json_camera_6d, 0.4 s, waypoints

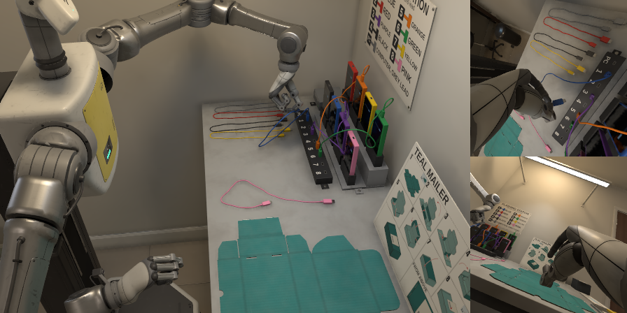R -137 277 1110, 83 7 55, 44 -70 -57, 9, tips 17 33 122, 18 68 124, 7 47 81, -11 44 71. L 194 -149 1477, 52 81 28, 79 -33 -51, 0, tips 19 -46 121, 19 -60 124, 7 -49 67, -11 -46 60. Base. Camera 1025, -4 -76 -65
{"right": {"position": [-0.137, 0.277, 1.110], "rotation": [-0.348, -0.713, 0.609, 0.435, -0.698, -0.568], "gripper": 0.009, "thumb": [0.017, 0.033, 0.122], "index": [0.018, 0.068, 0.124], "middle": [0.007, 0.047, 0.081], "ring": [-0.011, 0.044, 0.071]}, "left": {"position": [0.194, -0.149, 1.477], "rotation": [0.323, -0.489, 0.810, 0.793, -0.328, -0.514], "gripper": 0.000, "thumb": [0.019, -0.046, 0.121], "index": [0.019, -0.060, 0.124], "middle": [0.007, -0.049, 0.067], "ring": [-0.011, -0.046, 0.060]}, "base": [0.000, 0.000, 0.000]}

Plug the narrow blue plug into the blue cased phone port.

{"right": {"position": [-0.137, 0.277, 1.109], "rotation": [-0.349, -0.718, 0.603, 0.428, -0.694, -0.578], "gripper": 0.009, "thumb": [0.017, 0.033, 0.122], "index": [0.018, 0.068, 0.124], "middle": [0.007, 0.047, 0.081], "ring": [-0.011, 0.044, 0.071]}, "left": {"position": [0.214, -0.199, 1.463], "rotation": [-0.028, -0.294, 0.956, 0.706, -0.683, -0.189], "gripper": 0.000, "thumb": [0.023, -0.078, 0.100], "index": [0.028, -0.027, 0.097], "middle": [0.007, -0.049, 0.067], "ring": [-0.011, -0.046, 0.060]}, "base": [0.000, 0.000, 0.001]}
